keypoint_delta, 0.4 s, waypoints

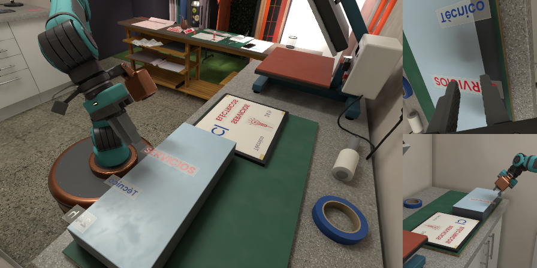R -147 337 390, 49 83 -26, -73 56 40, 26. Camera 474, 3 63 78, 100 -5 0

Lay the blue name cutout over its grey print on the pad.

R411544463527459481538474474
